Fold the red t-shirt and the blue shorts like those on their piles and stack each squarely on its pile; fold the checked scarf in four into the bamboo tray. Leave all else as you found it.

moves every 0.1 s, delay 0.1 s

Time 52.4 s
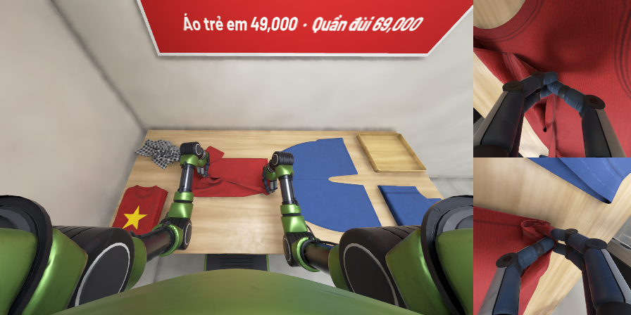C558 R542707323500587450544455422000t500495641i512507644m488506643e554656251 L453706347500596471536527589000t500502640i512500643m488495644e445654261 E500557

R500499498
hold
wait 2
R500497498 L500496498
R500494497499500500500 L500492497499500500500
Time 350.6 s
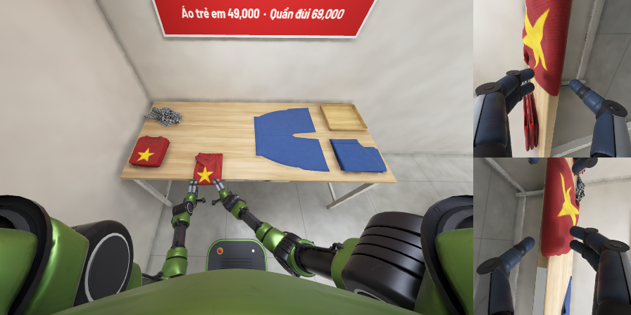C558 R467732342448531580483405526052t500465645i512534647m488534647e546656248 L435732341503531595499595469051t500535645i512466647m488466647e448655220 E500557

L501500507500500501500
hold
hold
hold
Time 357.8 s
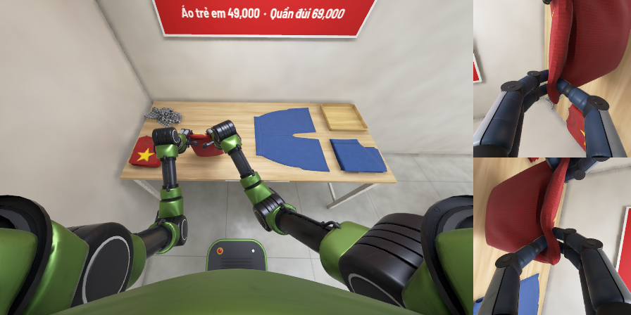C558 R465660381452550572472413542002t500488646i512507647m488507648e530644278 L435660380509550586495586450002t500512645i512492648m488493647e441653263 E500557

L501497499
L501498499
hold
hold
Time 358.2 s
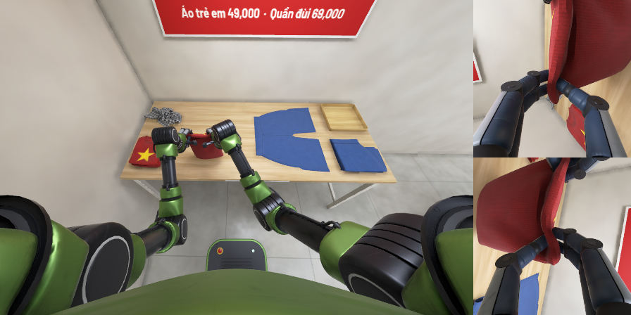C558 R465659381452550572472413542002t500488646i512507647m488507648e530644279 L435659380509550586495586450002t500512645i512492648m488493647e441653264 E500557

hold
hold
R502499499 L502499499
hold
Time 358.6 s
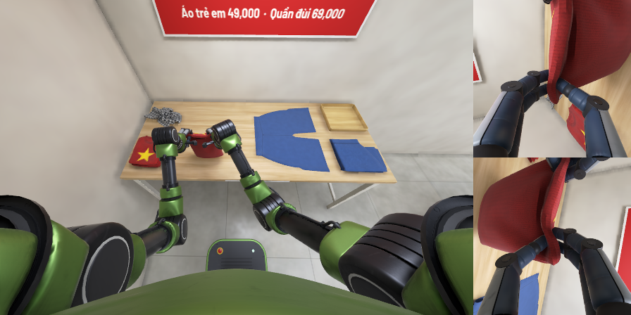C558 R465659381452550572472413541002t500488646i512507647m488507648e530644279 L435659380509550586495586450002t500512645i512492648m488493647e441653263 E500557

hold
hold
hold
hold
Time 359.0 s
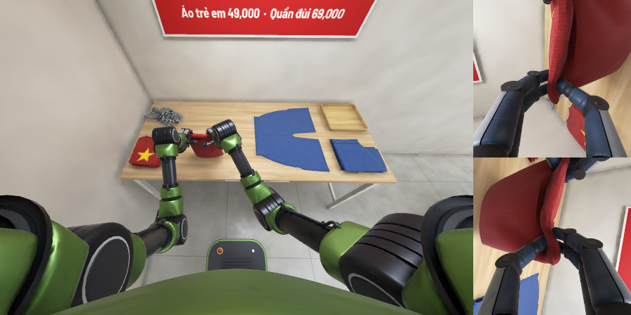C558 R465659381452550572472413541002t500488646i512507647m488507648e530644279 L435659380509550586495586450002t500512645i512492648m488493647e441653264 E500557

hold
hold
hold
hold
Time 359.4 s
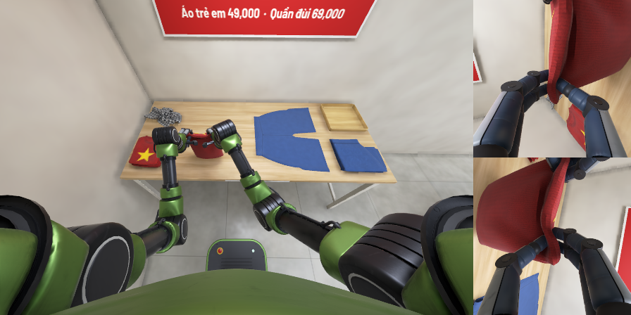C558 R465659381452550572472413541002t500488646i512507647m488507648e530644279 L436659380509550586495586450002t500512645i512492648m488493647e441653264 E500557

hold
hold
hold
hold
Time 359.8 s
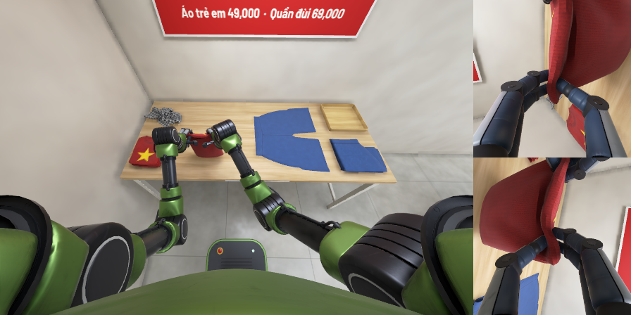C558 R465659381452550572472413541002t500488646i512507647m488507648e530644279 L435659380509550586495586450002t500512645i512492648m488493647e441653264 E500557

hold
hold
hold
hold
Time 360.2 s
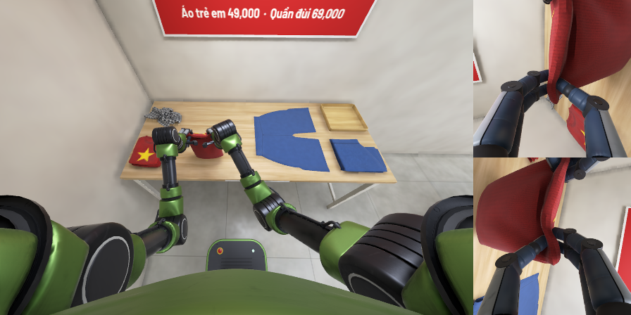C558 R465659381452550572472413541002t500488646i512507647m488507648e530644279 L435659380509550586495586450002t500512645i512492648m488493647e441653264 E500557

hold
hold
hold
hold
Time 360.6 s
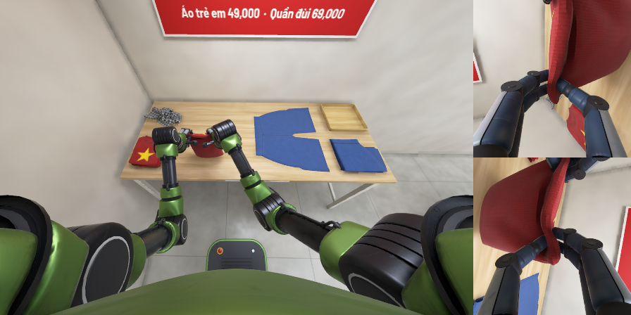C558 R465659381452550572472413541002t500488646i512507647m488507648e530644279 L435659380509550586495586450002t500512645i512492648m488493647e441653264 E500557

hold
hold
hold
hold
hold
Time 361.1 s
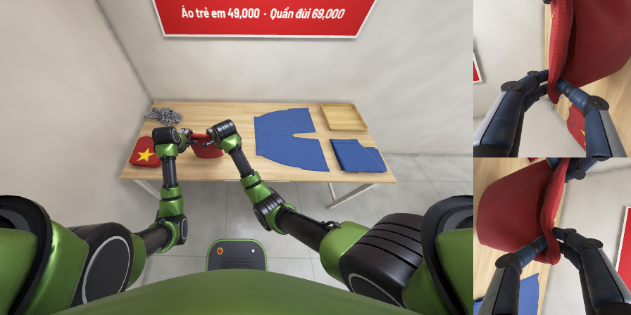C558 R465659381452550572472413541002t500488646i512507647m488507648e530644279 L435659380509550586495586450002t500512645i512492648m488493647e441653264 E500557

hold
hold
hold
hold
hold
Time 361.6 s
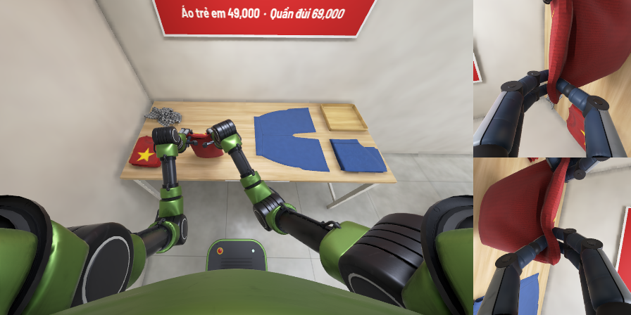C558 R465659381452550572472413541002t500488646i512507647m488507648e530644279 L435659380509550586495586450002t500512645i512492648m488493647e441653264 E500557

B501502500
B503508500
L500499499 B506516500
B509525500
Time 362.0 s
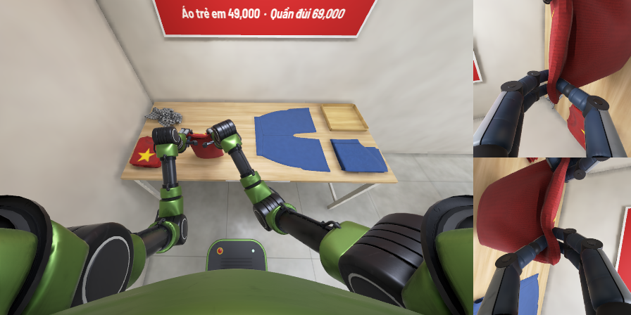C558 R464659381452550572473413541002t500488646i512507647m488507648e529644279 L435659381509550586495586450002t500512645i512492648m488493647e441653264 E500557

R496500500500500499500 B512533501
B515540501
B517545501
B519551500
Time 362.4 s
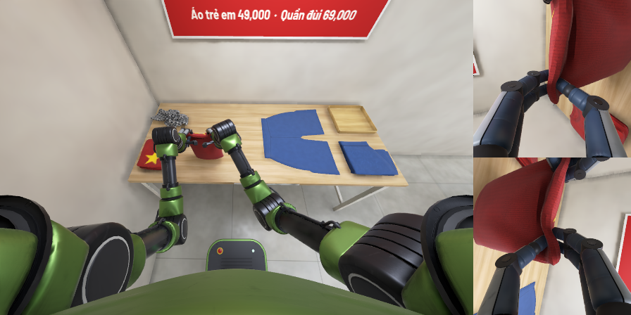C558 R464659381452550572472413541002t500488646i512507647m488507648e532644278 L435659381509550586495586450002t500512645i512492648m488493647e443653263 E500557

B520555500
B522559501
B523561501
B523563501
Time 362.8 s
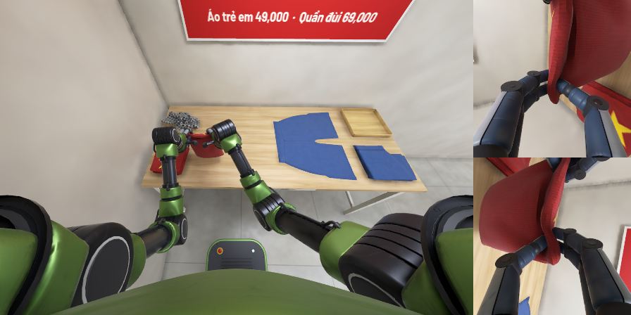C558 R465659381452550572472413541002t500488646i512507647m488507648e533644278 L435659381509550586495586450002t500512645i512492648m488493647e444653263 E500557

B523564501
B523564501
B523561501
B522558501
